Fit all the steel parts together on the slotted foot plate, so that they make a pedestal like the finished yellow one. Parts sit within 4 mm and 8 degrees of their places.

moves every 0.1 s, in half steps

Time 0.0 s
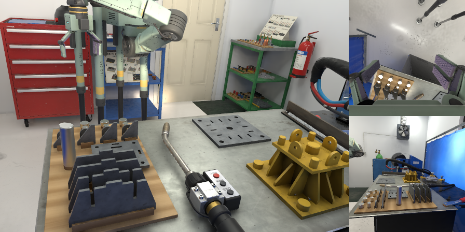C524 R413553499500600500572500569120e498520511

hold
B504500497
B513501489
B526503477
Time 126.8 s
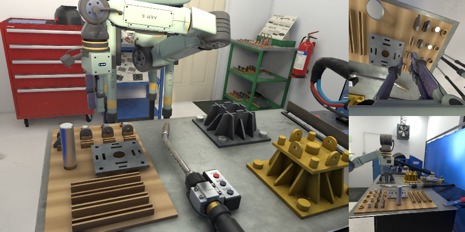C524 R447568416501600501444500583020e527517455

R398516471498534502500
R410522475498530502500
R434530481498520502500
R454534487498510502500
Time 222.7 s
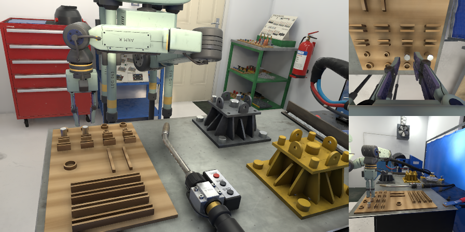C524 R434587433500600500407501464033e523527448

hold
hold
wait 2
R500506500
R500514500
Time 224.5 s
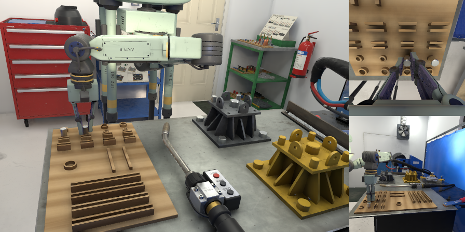C524 R434594433500600500407500464016e524530447

R504456500
R512442502
R542440505
R574446509e561492551
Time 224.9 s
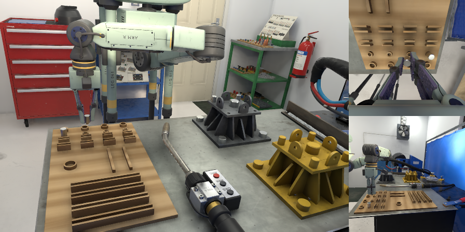C524 R438583433500600500407500464016e527525451

R598458511e579506565
R604470513e581512573
R608476513e579514581
R612480513e575522585
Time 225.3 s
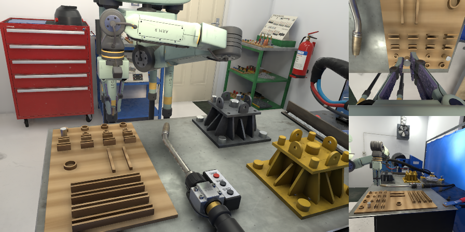C524 R459576436499600500407499464016e544527466

R612482515e567518591
R610484513500500498500e557494605
R612484513e551494609
R610484515e539490609
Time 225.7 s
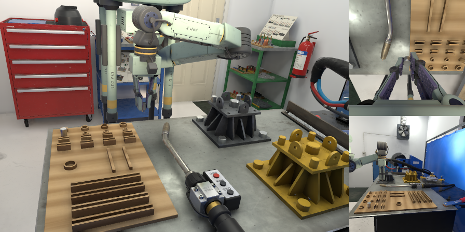C524 R482572439500600500407499464016e556529487

R612484515e531490610
R610482513e523494600
R608482513e513486598
R610484513e509492594
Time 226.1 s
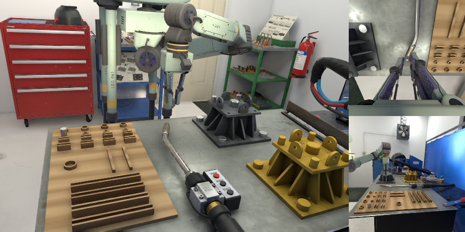C524 R504569442499600500407499464016e562528509

R610484515e501488586
R608482513e495484576
R610484513e497494566
R610488513e493490556
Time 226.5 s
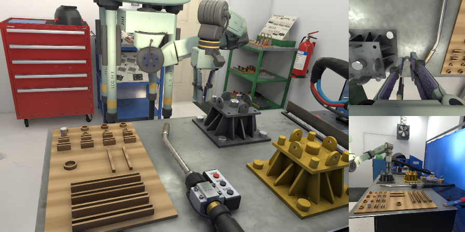C524 R527565445499600500407499464016e562526525

R602498511e491486550
R588504511e492492538
R566516509
R550526505
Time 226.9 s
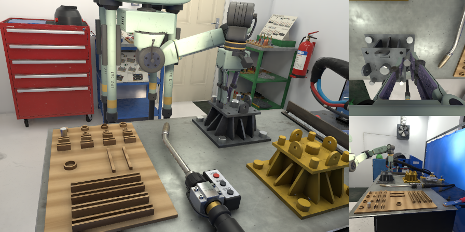C524 R546566447499600500407499464016e561526534

R524528502
R508524500
hold
R500504500
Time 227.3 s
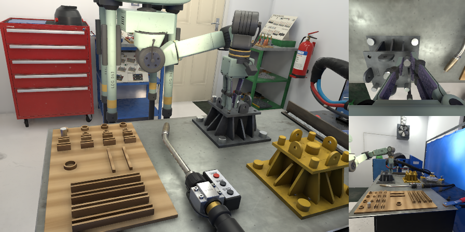C524 R549571447500600500407500464016e561528535

hold
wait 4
R500504498502500500500
R500506498
R500508500
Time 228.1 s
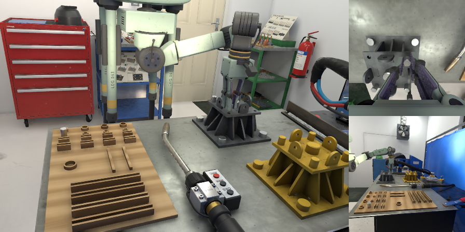C524 R549571447500600501407500464016e562528534

R500508500
R500508500
R500508500
R498508500
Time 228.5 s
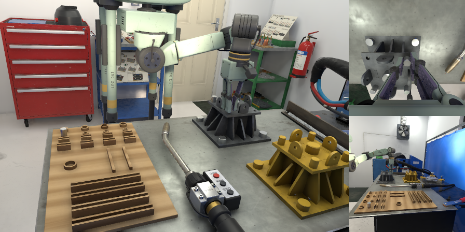C524 R549573447500600501407500464016e562529534

R500508500
R500506500
R500504500
hold
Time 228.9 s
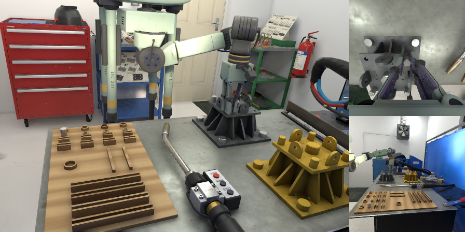C524 R549574447500600501407500464016e562530535

R500502500
hold
hold
R500502500500500500513
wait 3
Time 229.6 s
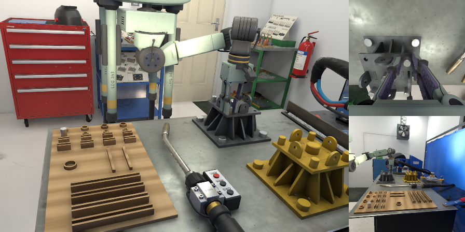C524 R549575447500600501407500464029e562530535

hold
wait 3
R500488500
R500474500
R496452500
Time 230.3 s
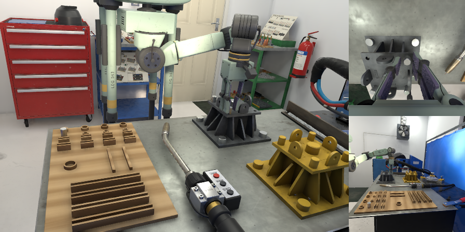C524 R549572447500600501407500464029e562529534

R486438498500500500504
R452446493
R414466487
R390488483
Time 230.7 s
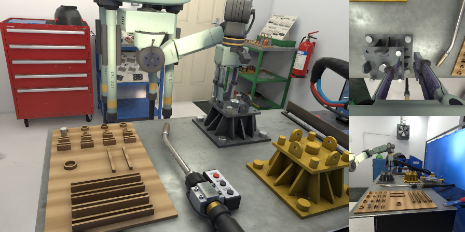C524 R539562446500600501407500464033e560522531

R388502481
R388512483
R386516483
R386518483e497496428
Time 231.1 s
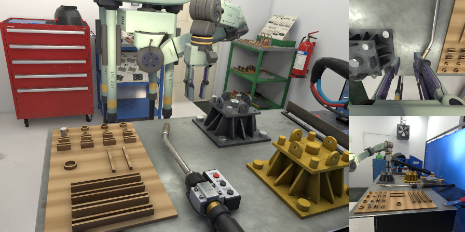C524 R516563442501600501407501464033e558515521

R388518483e501512414
R386518481e499522400
R388518481e489516398
R386518483e477504398
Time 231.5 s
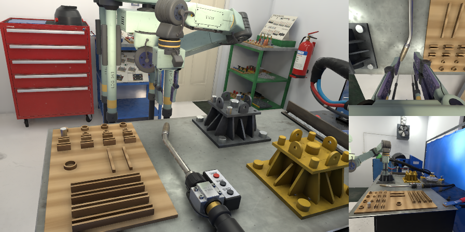C524 R493567439501600501407501464033e557518501

R386518483e469510390
R386516483e459506391
R390518481e453512393
R388518481498500502500e441512393
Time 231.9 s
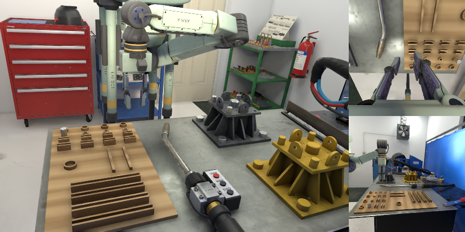C524 R470570435501600501407501464033e548518478

R386518483e435512399
R386516483e425522397
R390516483e419518407
R390520481e415506421
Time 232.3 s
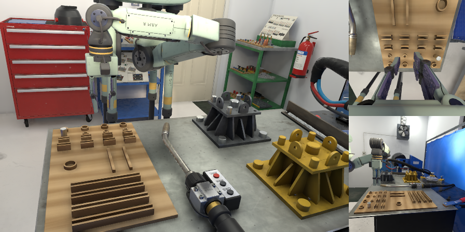C524 R446574432501600501407501464033e532522457

R392524483e409496435
R400528485
R414532487
R436536489
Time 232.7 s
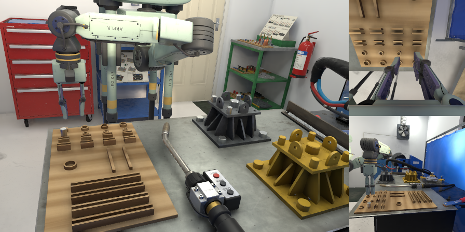C524 R426580428501600501407501464033e514521445

R456538493
R478534494
R494524496
R502514500
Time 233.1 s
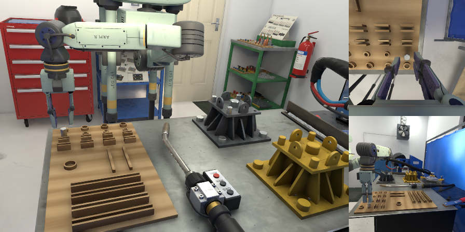C524 R420587427501600500407501464033e508524441

R502504500
hold
hold
hold
R500506500
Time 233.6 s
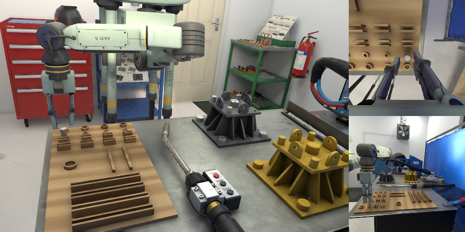C524 R420587427500600500407500464033e509524441

R500514500
R500524500
R500528500
R500526500
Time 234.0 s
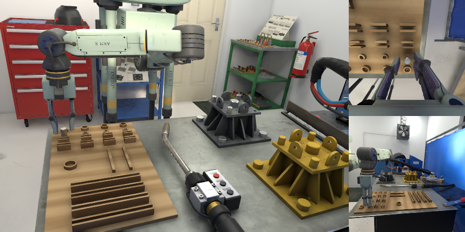C524 R420592427500600500407500464033e509526441

R500520500500500500467
R500512500
R500506500
hold
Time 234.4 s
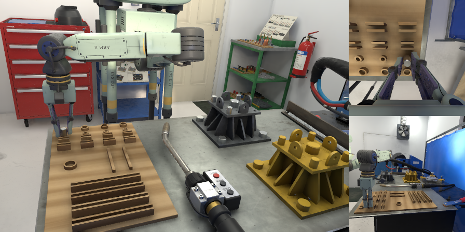C524 R420594427500600500407500464017e509527440

hold
hold
R500488500
R502474500
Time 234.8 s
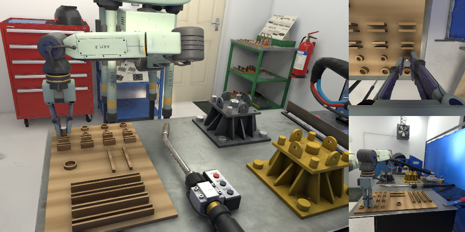C524 R420594427500600500407500464016e509527440

R504452502
R514438504
R546436507e542480527
R580446513e575488543
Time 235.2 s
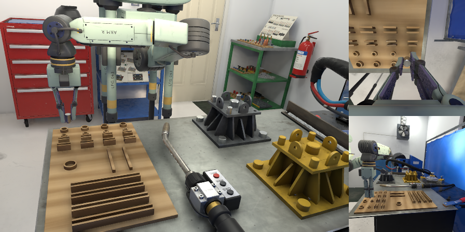C524 R426581429500600500407500464016e513522444

R604460519e595496557
R610470523e597500565
R612478523e595508571
R614482521e593516577
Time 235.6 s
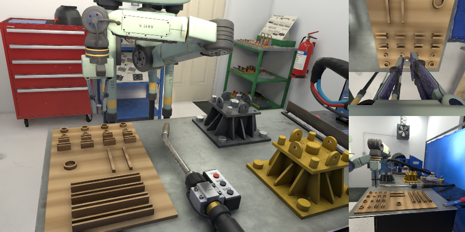C524 R449575433499600500407499464016e533522457

R614486521e589522583
R618484522e583524589
R616484522
R616484520
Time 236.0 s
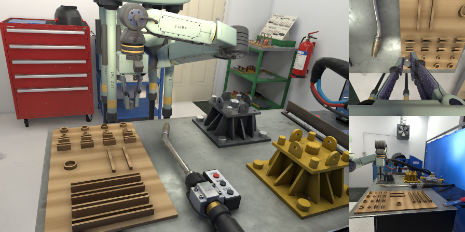C524 R472571438499600500407499464016e550527476

R614486521e555500613
R618484522e546492621
R616482522e532482624
R614484521e525496612
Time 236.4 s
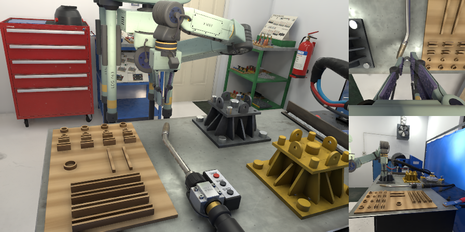C524 R496568442500600500407500464016e560527500

R616484520e515492610
R614484521e509494604
R612484521e497482596
R616484522e493484590
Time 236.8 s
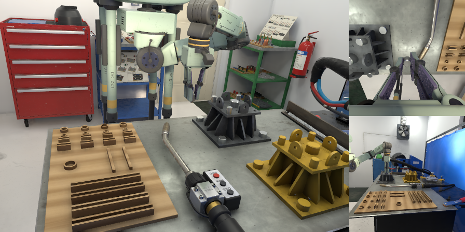C524 R517565446499600500407499464016e562526521

R616484522e495500574
R614484521e491496564
R614484521e487486556
R616484520e489490546
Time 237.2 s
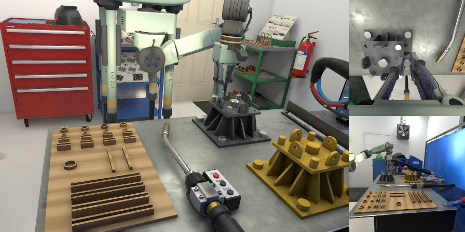C524 R544561451499600500407499464016e560524536

R614488521e496508532
R612496519e494502526
R604510519e490488524
R592524517
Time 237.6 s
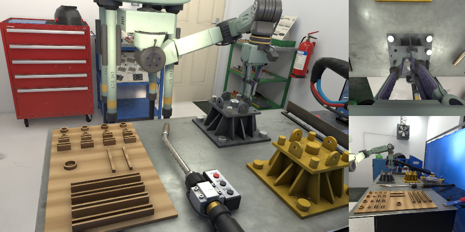C524 R566561456499600501407499464016e558524542

R562536511
R538546506
R518540502
R506530500
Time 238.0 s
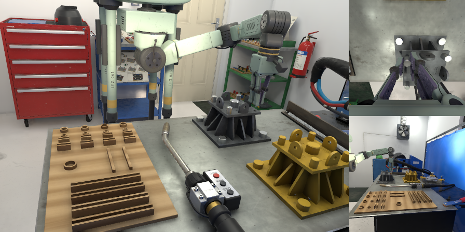C524 R574569457499600500407500464016e559528544

R500514498
hold
hold
R498500500
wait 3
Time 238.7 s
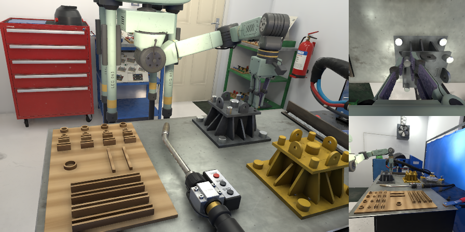C524 R573571457500600500407500464016e559529544

R500504500
R500508500
R498510500
R498508500
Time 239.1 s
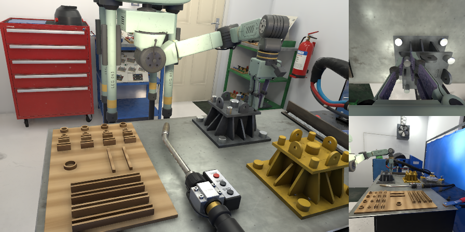C524 R573572457500600500407500464016e560529544

R500508500
R502508500
R500510500
R500510500
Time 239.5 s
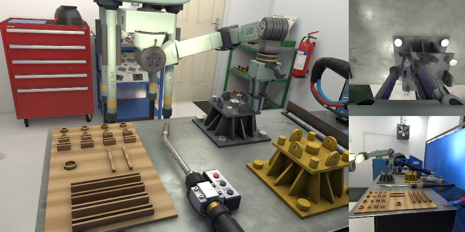C524 R573574457500600500407500464016e560530544

R500506500
R500504500
hold
hold
R500504500500500500513
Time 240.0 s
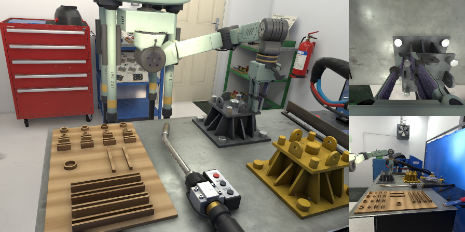C524 R573575457500600500407500464016e560530544

hold
hold
hold
hold
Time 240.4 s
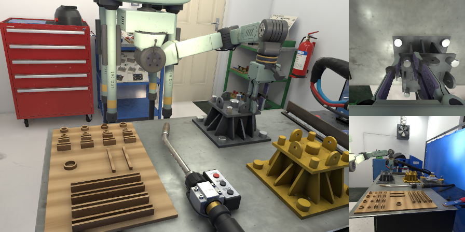C524 R573575457500600500407500464029e560531544

hold
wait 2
R500486500
R500472500
R498448500
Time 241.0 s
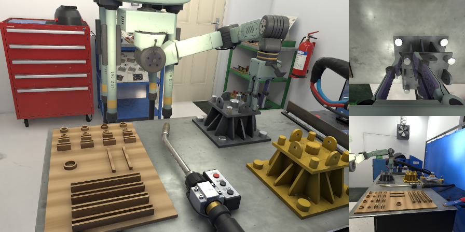C524 R573571457500600500407500464029e560529544

R498428500500500500540
R488408508500500500540
R476398516500500500540
R460406527500500500540
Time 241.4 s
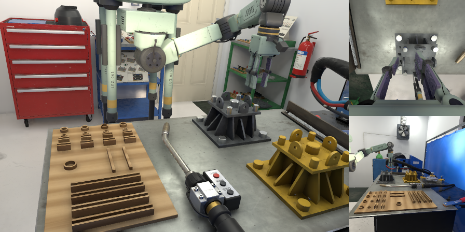C524 R570552459500600500407500464045e557521543

R450428531500500500540e484476516
R450446533502500500540e488488520
R458462531502500500540e490492518
R468476522502500502540e494498512
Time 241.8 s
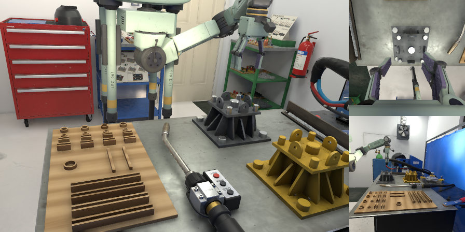C524 R561542465501600500407501464080e554516547

R480484514500500502540e500506504
R490492506500500502536e504508498
hold
hold
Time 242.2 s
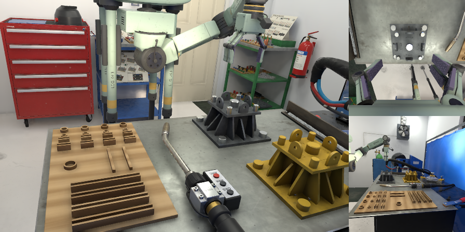C524 R559540466500600500407500464111e554518548

hold
hold
hold
hold
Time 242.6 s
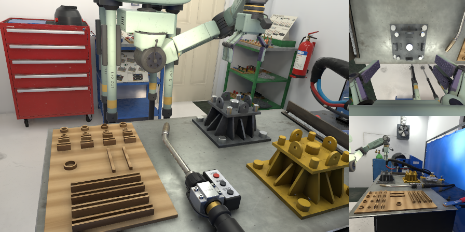C524 R559540466500600500407500464120e554518548

hold
hold
hold
hold
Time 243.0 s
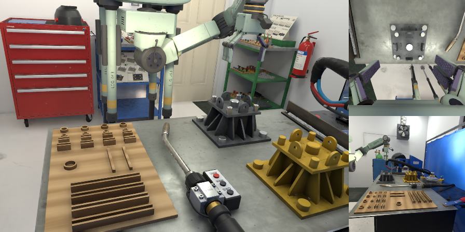C524 R559540466500600500407500464120e554518548

done
